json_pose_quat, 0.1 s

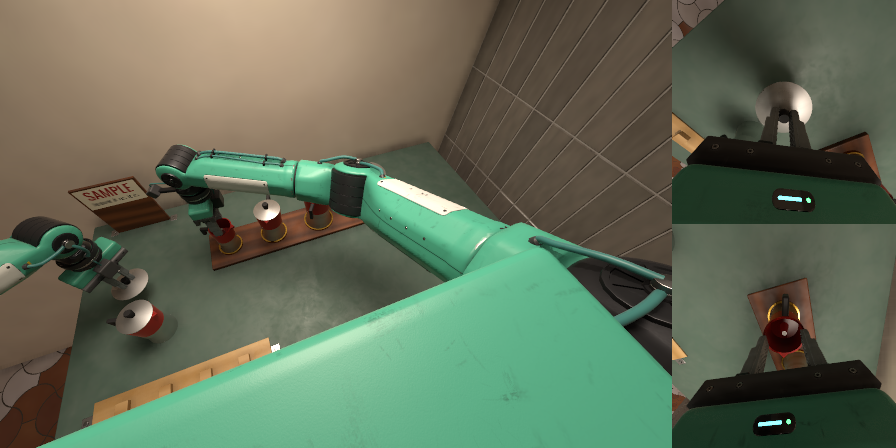R 622 136 131, 0 0 -100, 100 -9 0, 48. L 557 388 94, 0 -1 -100, 76 -65 1, 16. Base. Camera 124 -23 719, 53 -21 -82, -36 -93 0
{"right": {"position": [0.622, 0.136, 0.131], "rotation": [0.002, -0.738, -0.675, 0.000], "gripper": 0.048}, "left": {"position": [0.557, 0.388, 0.094], "rotation": [0.004, 0.909, 0.417, 0.000], "gripper": 0.016}, "base": [0.000, 0.000, 0.000]}

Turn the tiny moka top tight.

{"right": {"position": [0.622, 0.135, 0.131], "rotation": [0.002, -0.576, -0.817, 0.001]}, "left": {"gripper": 0.007}}
